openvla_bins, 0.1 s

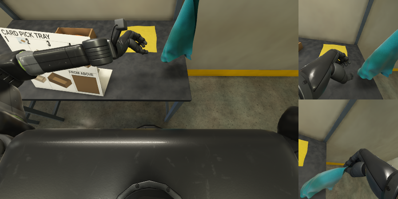R 147 -346 323, 18 23 96, 49 -86 12, 0, tips 13 43 124, 22 50 126, 3 48 126, -13 47 122, -28 49 109. L -20 -231 479, 74 7 67, 20 93 -32, 30, tips 15 -24 124, 21 -69 125, 4 -69 125, -13 -70 121, -28 -72 109. Base. Head 0 66. Camera 573, 0 -39 -92

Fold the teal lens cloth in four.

127 126 129 127 132 138 0 128 128 128 128 128 128 128 128 128 128 128 128 128 128 128 128 128 128 128 128 128 81 128 128 128 128 128 128 128 128 128 128 128 128 128 128 128 128 128 128 128 128
